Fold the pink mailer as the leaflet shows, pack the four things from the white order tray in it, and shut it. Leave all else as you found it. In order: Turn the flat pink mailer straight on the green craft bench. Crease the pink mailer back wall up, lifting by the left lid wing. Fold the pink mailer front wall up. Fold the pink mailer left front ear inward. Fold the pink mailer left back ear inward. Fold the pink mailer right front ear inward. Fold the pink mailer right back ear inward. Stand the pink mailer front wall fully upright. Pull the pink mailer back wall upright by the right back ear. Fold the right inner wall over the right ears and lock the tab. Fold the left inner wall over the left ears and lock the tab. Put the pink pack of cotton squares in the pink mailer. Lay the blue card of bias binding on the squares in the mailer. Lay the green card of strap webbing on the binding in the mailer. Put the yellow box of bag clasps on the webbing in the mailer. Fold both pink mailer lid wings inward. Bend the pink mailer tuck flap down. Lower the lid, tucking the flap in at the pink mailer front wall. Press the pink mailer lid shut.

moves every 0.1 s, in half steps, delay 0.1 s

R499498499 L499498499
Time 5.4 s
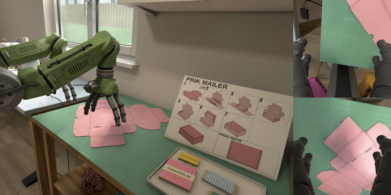C520 R468577396500600500411500546126t518426647i518574647m482574647r482426647e413542350 L401584454500600500589500454126t518574647i518426647m482426647r482574647e341537408

B502496495
B506484484
L501500499 B511469470
B515457458
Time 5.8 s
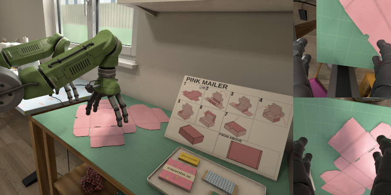C520 R478576388501600500414501551126t518426647i518574647m482574647r482426647e420542346 L415584450501600500586499449126t518574647i518426647m482426647r482574647e351537407

B517450451
B517449449
B515455455
B511467466
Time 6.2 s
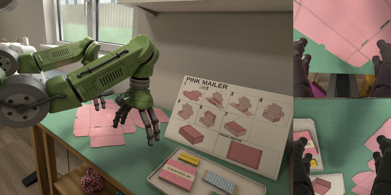C520 R504578368499600500421499562126t518426647i518574647m482574647r482426647e440542333 L449585437499600500579501438126t518574647i518426647m482426647r482574647e381537403

B506482481
hold
hold
hold
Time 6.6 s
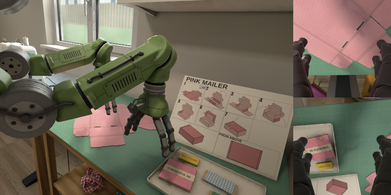C520 R508577363500600500423500564126t518426647i518574647m482574647r482426647e444542329 L455584434500600500577500436126t518574647i518426647m482426647r482574647e387537401

hold
hold
hold
hold
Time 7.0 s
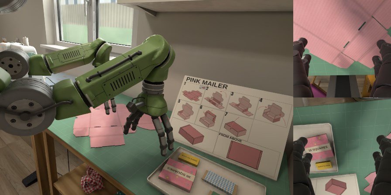C520 R509577362500600500423500564126t518426647i518574647m482574647r482426647e444542330 L456584434500600500577500436126t518574647i518426647m482426647r482574647e387537402

hold
hold
hold
hold
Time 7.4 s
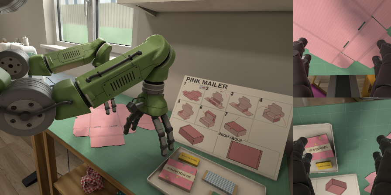C520 R508577363500600500423500564126t518426647i518574647m482574647r482426647e444542330 L455584434500600500577500436126t518574647i518426647m482426647r482574647e387537402

L499500502502500501500
L494502508504500501500
L490506518509500501500
L488512528516500501500
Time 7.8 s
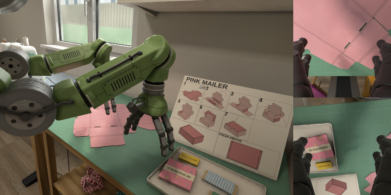C520 R508577363500600500423500564126t518426647i518574647m482574647r482426647e444542330 L455585436499600503577503436126t518574647i518426647m482426647r482574647e387538402

L486514539522500503500
L483514546527500504500
L479514556531500504500
L476512563535502505500
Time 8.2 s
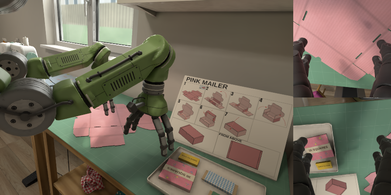C520 R508577363500600500423500564126t518426647i518574647m482574647r482426647e444542330 L451589448496597524576519438126t518574647i518426647m482426647r482574647e385541401

L473510571543504505500
L474502577547506506500
L473494578551508506500
L474484579554510506500
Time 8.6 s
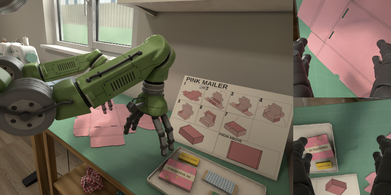C520 R508577363500600500423500564126t518426647i518574647m482574647r482426647e444542330 L445588466494583556572542445126t518574647i518426647m482426647r482574647e381545399

L477474576556514507500e467520485
L481464570560518508500e464518482
L488454560563524507500
L497446547564528510500
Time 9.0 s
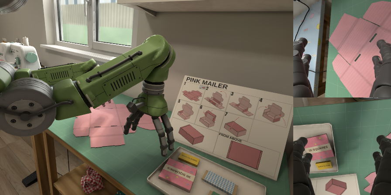C520 R508577363500600500423500564126t518426647i518574647m482574647r482426647e444542330 L442581479499557582564564457126t518574647i518426647m482426647r482574647e373550395

L508440530564534510500
L522440510563540511500
L533442491559546514500
L545446470554550513500
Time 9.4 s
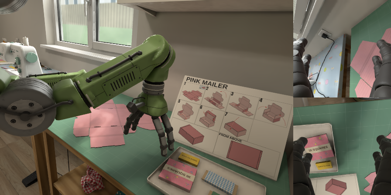C520 R508577363500600500423500564126t518426647i518574647m482574647r482426647e444542330 L447567483521518596547584474126t518574647i518426647m482426647r482574647e364554391

L561450457548556511500
L577454451540558506500
L588456449529558500500
L595456447521558498500e508500503
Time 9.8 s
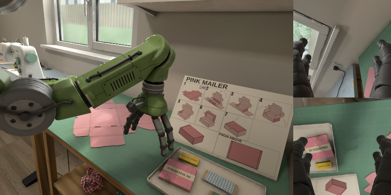C520 R508577363500600500423500564126t518426647i518574647m482574647r482426647e444542330 L467556472561493579534592483126t518574647i518426647m482426647r482574647e359557389

L595460444516560499500e514496507
L588470439512560504500e518498510
L577482434509560508500
L565494431505558513500
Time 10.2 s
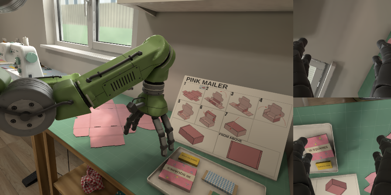C520 R508577363500600500423500564126t518426647i518574647m482574647r482426647e444542330 L484551460585490551524595479126t518574647i518426647m482426647r482574647e363556390

L550508430504556519500e518494512
L538522431503554524500e518500512
L524534437500550529500e519500515
L513542443497546532500e519496515
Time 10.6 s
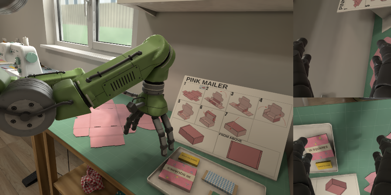C520 R508577363500600500423500564126t518426647i518574647m482574647r482426647e444542330 L493556445599504516500597476126t518574647i518426647m482426647r482574647e367555393

L498550450498540538500e519494515
L485554458499536540500e519494515
L474558467499534543500e517494517
L466560479501530544500e519494518
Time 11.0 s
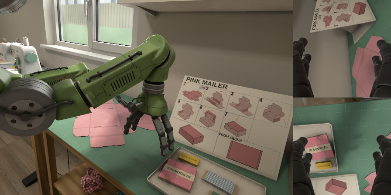C520 R508577363500600500423500564126t518426647i518574647m482574647r482426647e444542330 L491568435594532490467592479126t518574647i518426647m482426647r482574647e370554396

L458558493505524545500e519492518
L451552508513520545500e521492519
L447546524520516548500e522492520
L444538539526512547500e526492523
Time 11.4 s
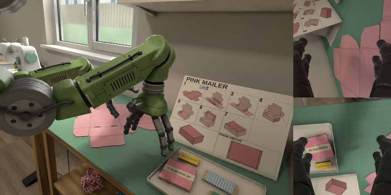C520 R508577363500600500423500564126t518426647i518574647m482574647r482426647e444542330 L481581436577561482437577493126t518574647i518426647m482426647r482574647e373553399

Re500498500 L440528551527510545500e525494524
Re500496500 L439518560528506544500e525492524
Re500496500 L439510565527504543500e523490523
L440504563526502540500
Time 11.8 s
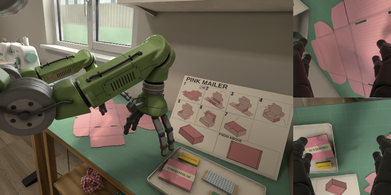C520 R508577363500600500423500564126t518426647i518574647m482574647r482426647e444542330 L468587448553584493416554510126t518574647i518426647m482426647r482574647e378552404

L440498558524500536500
L445490555522498532500
L450488548520496528500
L457486541516496523500
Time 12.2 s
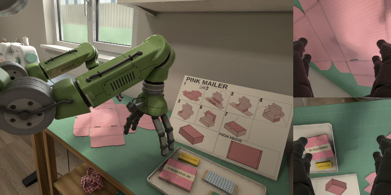C520 R508577363500600500423500564126t518426647i518574647m482574647r482426647e444542330 L454586461530595508406529516126t518574647i518426647m482426647r482574647e380549406

L463488533512496521500
L470488526510498517500
L479492517508498510500
L487494508504498505500
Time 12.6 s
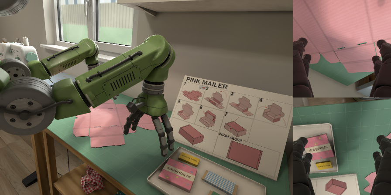C520 R508577363500600500423500564126t518426647i518574647m482574647r482426647e444542330 L449584466521597515403519516126t518574647i518426647m482426647r482574647e381547408

hold
hold
L500500500
hold
hold
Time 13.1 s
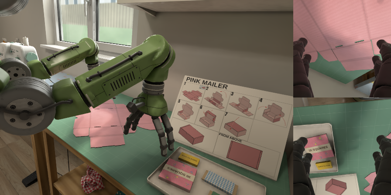C520 R508577363500600500423500564126t518426647i518574647m482574647r482426647e444542330 L449584466520597515403518515126t518574647i518426647m482426647r482574647e381547408

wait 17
Lt500497500i500503500m500503500r500497500
Lt500492500i500508500m500508500r500492500
Lt500488500i500512500m500512500r500488500
Lt500490500i500511500m500511500r500489500
Lt500493500i500504500m500504500r500496500
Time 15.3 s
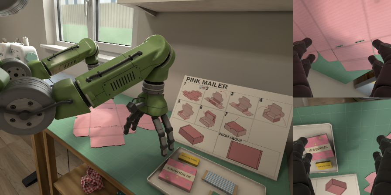C520 R508577363500600500423500564126t518426647i518574647m482574647r482426647e444542330 L449584466520597515403518515105t518561647i518439647m482439647r482561647e381547408

Lt500497500
Lt500499501i500511501m500511501r500489501
Lt500503500i500503500m500503500r500497500
Lt500501500
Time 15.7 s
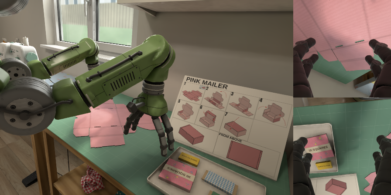C520 R508577363500600500423500564126t518426647i518574647m482574647r482426647e444542330 L449584466520597515403518515098t518560647i518445648m482445648r482555648e381547408

Lt500489500i500513500m500513500r500487500
R494504520 L508502513t500498500i500502500m500502500r500498500
R486512551500496500500 L525506534501500498500t500501499i500496499m500496499r500504499
R483516574e514508519 L536510549i500491499m500491499r500509499
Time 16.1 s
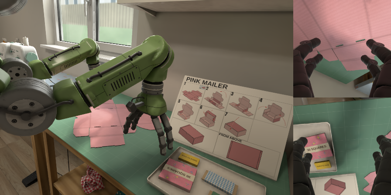C520 R507578367500600500423500563126t518426647i518574647m482574647r482426647e445543331 L451585470521597515403518516093t518557647i518447647m482447647r482553647e384546410

R483518581500496500500e516504523 L539512556503500499500e523494523
R472518576501496498500e506504519 L540512554
R459518566504496498500 L540510552503500499500
R442520552505498496500e481514496 L537508552504500498500e523490523
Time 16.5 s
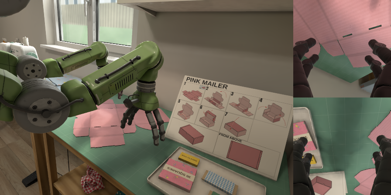C520 R501583384501600499421501561126t518426647i518574647m482574647r482426647e446544335 L460588482520597516403518516099t518558646i518442647m482442647r482558647e393543419

R431520537503498495500 L537508552
R420522528505498493500 L539510553502500497500
R421522523506500495500 L540510554
R421524519507500493500 L539512553504502498500
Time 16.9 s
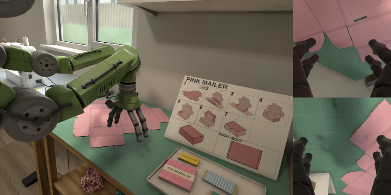C520 R486587391506600502421503561126t518426647i518574647m482574647r482426647e440549330 L469590493522596517403519516099t518558646i518442647m482442647r482558647e400538428

R419526512508500488500 L539510553
R420530500511502484500 L536516549504500498500
R424534491516502480500 L534524545
R442542489516500484500 L524532531504500498500
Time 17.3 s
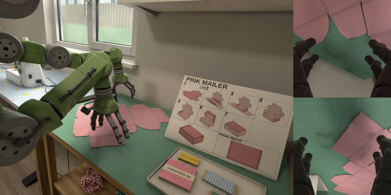C520 R468595392520597512422509562126t518426647i518574647m482574647r482426647e433557317 L477595505522596518403519517099t518558646i518442647m482442647r482558647e409530438

R468552493510500492500e493514454 L511538515e511490512
R488542496 L503532502
R497520498
L498502499501500498500
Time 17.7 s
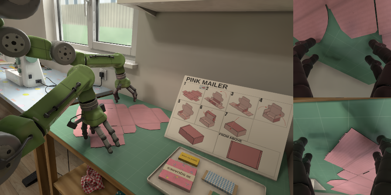C520 R466602392521597514422508562126t518426647i518574647m482574647r482426647e432559310 L479601506523596519403520517099t518558646i518442647m482442647r482558647e411529440

hold
hold
hold
hold
R498498499 L498496496
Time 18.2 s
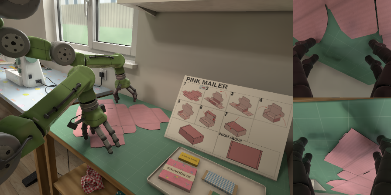C520 R466602392521597514422508562126t518426647i518574647m482574647r482426647e432559310 L478601506523595519403520517099t518558646i518442647m482442647r482558647e410529439

hold
hold
hold
R501502498 L498502496
R503504499 L496504492
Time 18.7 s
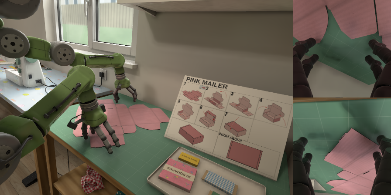C520 R466602391521597514422508562126t518426647i518574647m482574647r482426647e432559310 L478601506523595519403520517099t518558646i518442647m482442647r482558647e410530439

R504506501 L495504489
R504506501 L494504491
hold
L498502496
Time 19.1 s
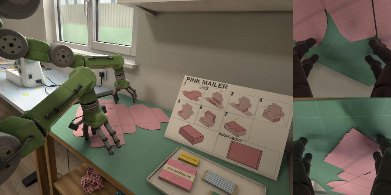C520 R467603392521597514422508562126t518426647i518574647m482574647r482426647e432559311 L478601504523595519404520517099t518558646i518442647m482442647r482558647e409532438

hold
hold
R502500501499500497500e501490503 L496502492e498492496
R506500502 L491502489e493500493
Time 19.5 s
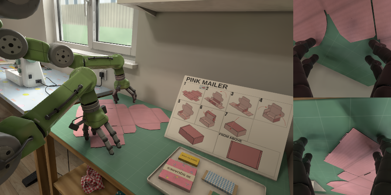C520 R467603392521597514422508562126t518426647i518575646m482574647r482426647e432559311 L478601504523595519403520517099t518558646i518442647m482442647r482558647e409531438

R511500498 L488502489
R516500491 L485502490t501501500
R518500488i500497501 L481502489t501502500
R519500486 L477502487t501503500
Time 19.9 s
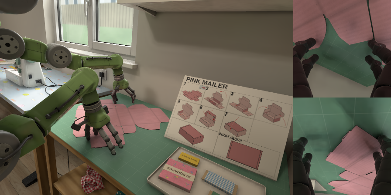C520 R470603391522597514422508562126t518426647i518576646m482574647r482426647e431558310 L475601502523595519403520517098t518556647i518442647m482442647r482558647e406533435

R520500485 L476502486
R523500484i500496502 L474502485
R526500484 L470502484t500503500
R529500483 L468502483t500504500
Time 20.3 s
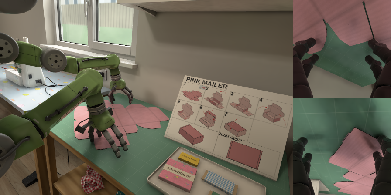C520 R475603388521597514422508562126t518426647i518576646m482574647r482426647e429558310 L471601499523595519403520517099t519557647i518442647m482442647r482558647e402538431

R530500484i500496502 L468502480
R530500484i500495502 L467502477
R532498486 L465504476
R532500486 L464504475
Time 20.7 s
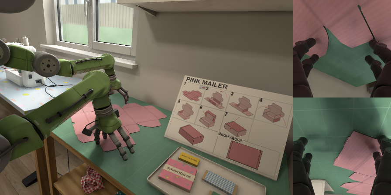C520 R481603385521597514422508562126t518426647i518575646m482574647r482426647e428558312 L464601495523595519403520517100t518559647i518442647m482442647r482558647e396542426

R531500487 L465504473
R532500488 L466504472t501502499
R531500490i500495501 L467502470
R530500492 L467502470
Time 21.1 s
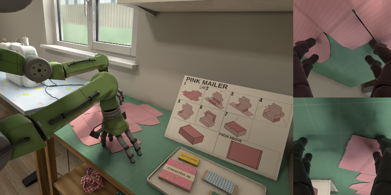C520 R488603382521597514422508562126t518426647i518575647m482574647r482426647e427558315 L457601490523595520403519517100t518558646i518442647m482442647r482558647e390546420

R529500493 L469502471
R527500492 L470502472t501501500
R525500493 L473502472
R523500494i500496502 L475502473t501501500
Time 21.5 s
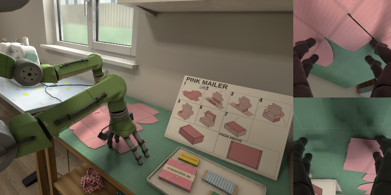C520 R494603381521597514422508562126t518426647i518574646m482574647r482426647e429559318 L451601484523595519403520517101t519559646i518442647m482442647r482558647e384549415

R521500498 L478502475
R518500498 L479502478t500501500
R516500499 L482502480
R511500498 L485502483t500501501
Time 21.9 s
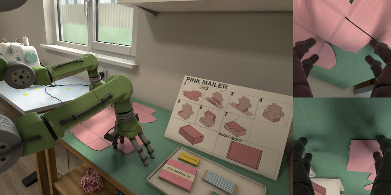C520 R499603380521597514422508562126t518426647i518574647m482574647r482426647e430559320 L447601479523595519403520517100t519558646i518442647m482442647r482558647e380550410

R507500497 L491502489
L495502494t500501500
hold
hold
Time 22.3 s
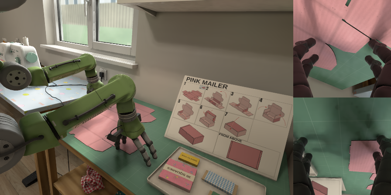C520 R500603380521597514422508562126t518426647i518574647m482574647r482426647e431559320 L446601478523595519403519517099t518558647i518442647m482442647r482558647e379550409

R497490498 L499494502t501498500i500503500m500503500r500497500
R496478499 L498486506t501492500i500508500m500508500r500492500
R490460515i500501500e512498508 L503474509t500489500i500512500m500512500r500488500
R482448534500500500500i500503499e520498516 L505470511t500491500i500512498m500512498r500488498
